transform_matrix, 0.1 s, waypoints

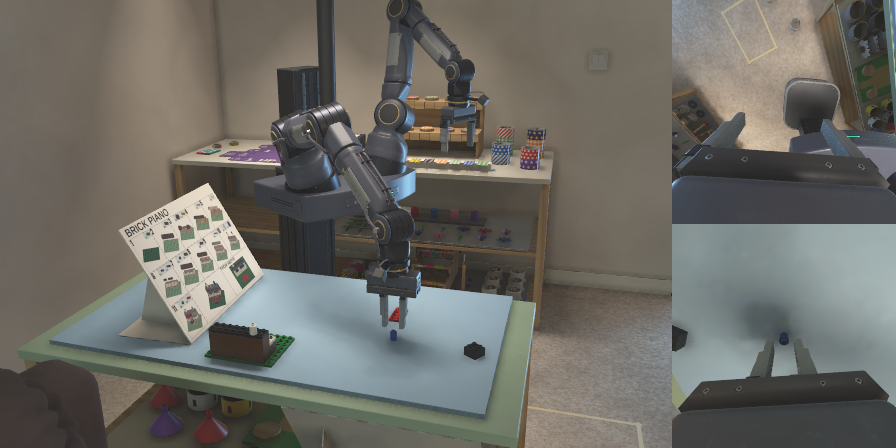R 616 -362 57, 0 0 -100, -87 -50 0, 28. L 272 264 317, 0 0 -100, 0 -100 0, 110. Base. Camera 1549 -1301 719, -73 61 -31, 65 76 -3
right matrix: 0.501 -0.866 0.000 0.616 -0.866 -0.501 0.000 -0.362 0.000 0.000 -1.000 0.057; gripper: 0.028
left matrix: 1.000 0.000 -0.002 0.272 0.000 -1.000 -0.001 0.264 -0.002 0.001 -1.000 0.317; gripper: 0.110
base: 0.000 0.000 0.000

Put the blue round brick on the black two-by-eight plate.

right matrix: 0.504 -0.864 -0.002 0.617 -0.864 -0.504 -0.003 -0.362 0.001 0.003 -1.000 0.054
left matrix: 1.000 0.000 -0.001 0.272 0.000 -1.000 -0.001 0.265 -0.001 0.001 -1.000 0.317
base: -0.001 0.000 0.000
